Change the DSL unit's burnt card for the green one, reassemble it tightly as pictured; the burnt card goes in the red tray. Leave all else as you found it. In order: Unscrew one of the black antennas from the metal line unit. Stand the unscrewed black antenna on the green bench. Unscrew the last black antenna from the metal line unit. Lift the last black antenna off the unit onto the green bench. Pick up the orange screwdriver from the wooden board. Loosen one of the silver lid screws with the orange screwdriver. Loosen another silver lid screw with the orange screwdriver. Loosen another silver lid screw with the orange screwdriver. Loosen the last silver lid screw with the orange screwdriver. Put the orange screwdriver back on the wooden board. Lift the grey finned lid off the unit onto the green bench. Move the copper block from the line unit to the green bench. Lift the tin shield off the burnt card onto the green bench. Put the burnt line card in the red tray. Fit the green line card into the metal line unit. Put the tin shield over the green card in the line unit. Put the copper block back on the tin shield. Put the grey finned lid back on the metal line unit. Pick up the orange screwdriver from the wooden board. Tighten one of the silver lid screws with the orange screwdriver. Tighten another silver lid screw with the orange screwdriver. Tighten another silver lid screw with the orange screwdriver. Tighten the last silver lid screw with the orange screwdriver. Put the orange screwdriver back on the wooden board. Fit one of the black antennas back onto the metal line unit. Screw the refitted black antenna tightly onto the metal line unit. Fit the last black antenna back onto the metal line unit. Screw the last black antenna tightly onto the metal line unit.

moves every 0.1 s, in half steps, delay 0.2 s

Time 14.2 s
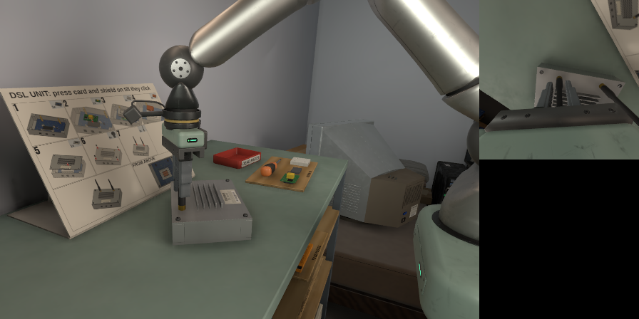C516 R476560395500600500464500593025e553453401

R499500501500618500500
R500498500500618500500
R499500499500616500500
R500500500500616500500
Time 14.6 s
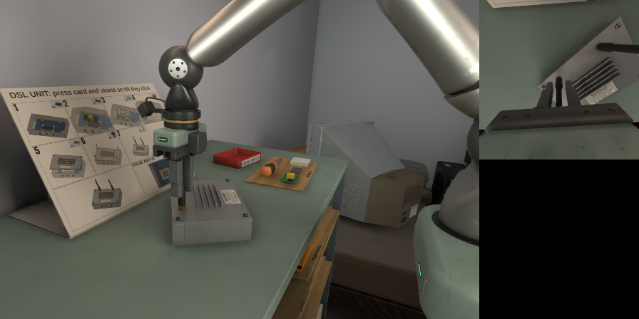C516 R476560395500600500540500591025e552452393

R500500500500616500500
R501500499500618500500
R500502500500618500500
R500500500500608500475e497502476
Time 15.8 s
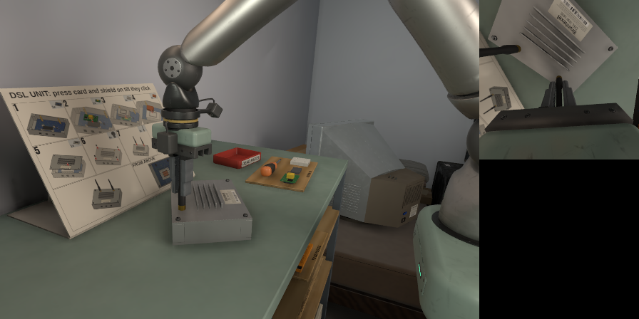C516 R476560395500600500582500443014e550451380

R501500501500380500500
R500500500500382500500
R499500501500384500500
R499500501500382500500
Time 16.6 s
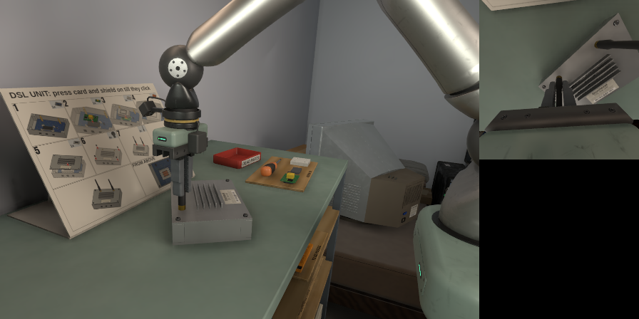C516 R476560395500600500544500590014e552452393

R499500499500382500500
R499500499500382500500
R499500499500382500500
R499500499500382500500
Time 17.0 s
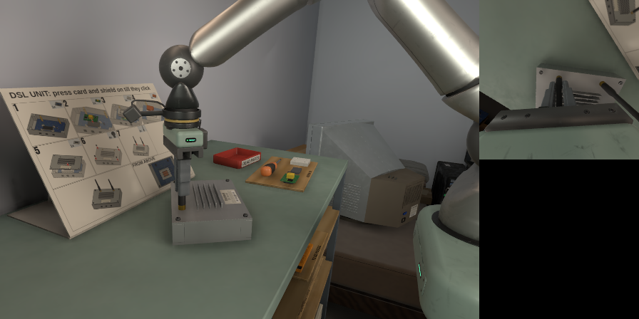C516 R476560395500600500448500585014e553453402

R499500499500384500500
R499500499500384500500
R500500497499382499500
R500500497499382499500e501524545
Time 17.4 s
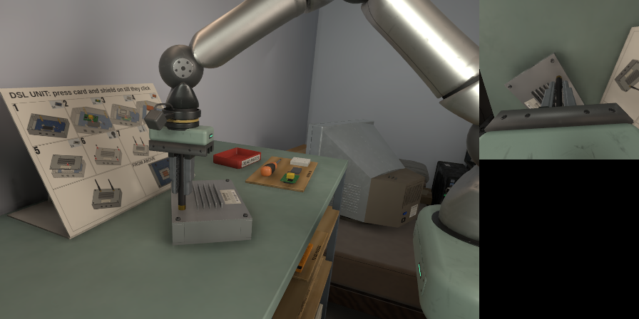C516 R476559395500600501401500513014e553456410

R500500497499382499500
R500500497499382499500
R501500499499392499511
R501500499499432499500
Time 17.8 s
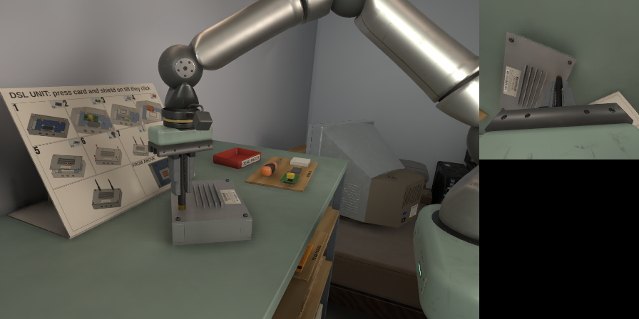C516 R476559395500600500429500430014e553461419

hold
hold
R500500500499510501500
R500500500500550500500
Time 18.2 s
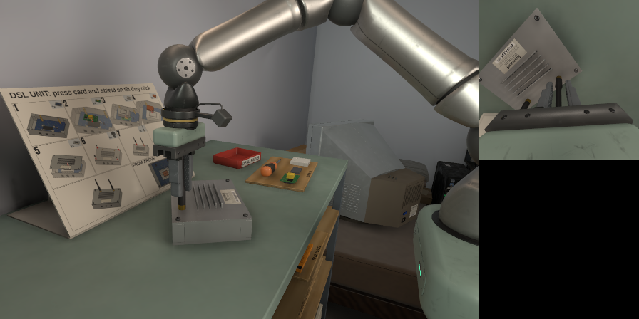C516 R476559395500600500463500407025e553464423

R500500500500594500500
R500500497500614500500
R501500501500618500500e500480467
R500500500500616500500
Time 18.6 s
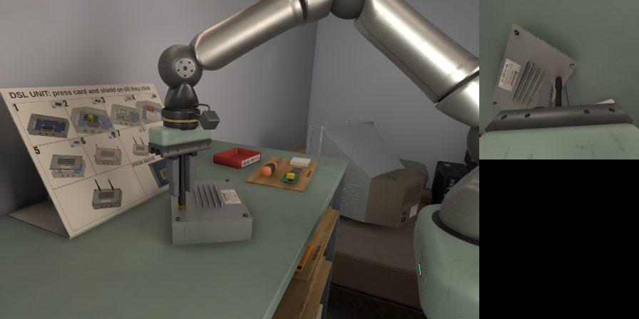C516 R476559395500600500424500435025e554462420

R500500500500616500500
R500498500500618500500
R500500500500618500500
R500500500500618500500
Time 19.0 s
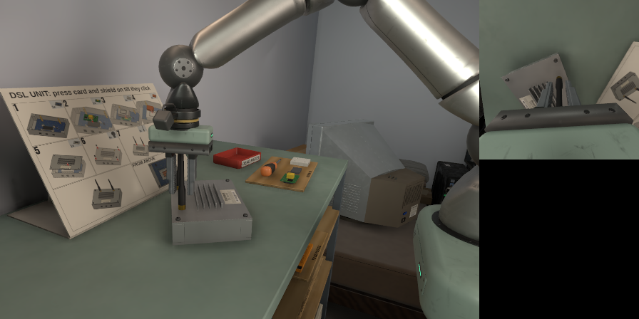C516 R476559395500600500402500519025e553457412

R500500500500618500500
R500500500500616500500
R500500500500616500500
R500498500500616500500
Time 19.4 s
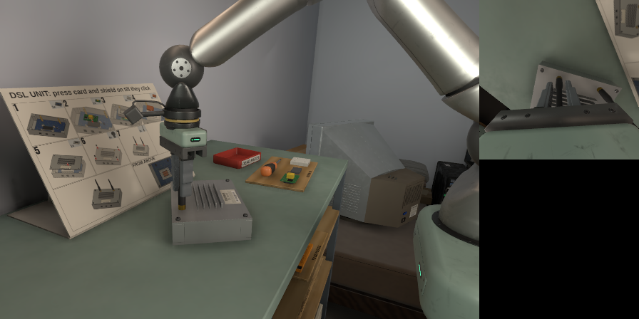C516 R476560395500600500454500589025e553454403

R500500500500618500500
R500500500500618500500e494496473
R500500500500616500500
R500500500500616500500
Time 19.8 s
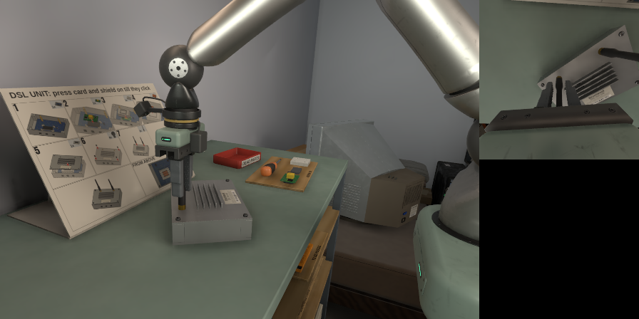C516 R476560395500600500541500591025e552452395

R499500499500618500500
R500500500500618500500
R501500501500616500500
R500500500500616500500
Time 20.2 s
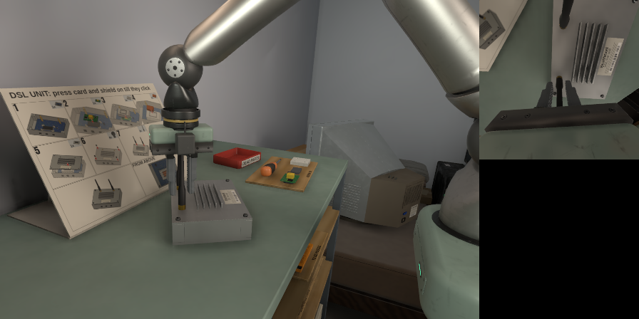C516 R476559395500600500593500536025e551451388

R500500500500608500475
R500500500500568500500
R500500500
hold
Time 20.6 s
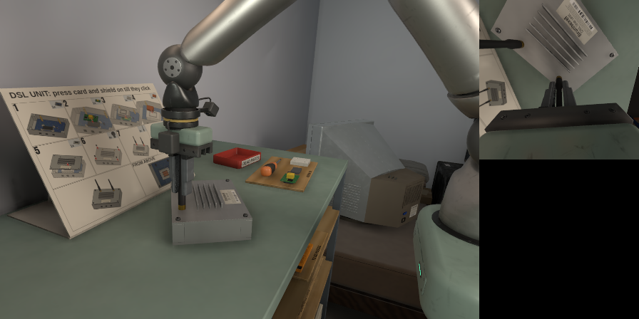C516 R476559395500600500584500446013e550451380

hold
R500500500500500500500
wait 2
R500500500500450500500
R500500500500400500500
